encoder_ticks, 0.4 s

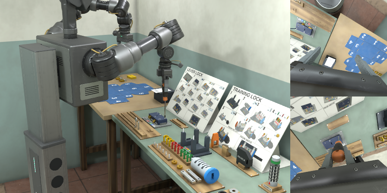R joints 108 3 -116 80 -69 22 11, 572 -65 1013, 0 -1 -100, -42 -91 1, 31. L joints 130 28 -127 90 -75 35 145, 562 293 1158, 0 0 -100, 0 100 0, 110. Torso joints 769. Base. Camera -725 -1514 1609, 59 74 -31, 78 -62 0
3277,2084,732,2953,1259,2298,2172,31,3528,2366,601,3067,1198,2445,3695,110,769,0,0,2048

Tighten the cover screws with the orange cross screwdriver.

3262,2084,748,2945,1243,2284,2261,23,3528,2365,601,3066,1198,2445,3694,110,769,0,0,2048
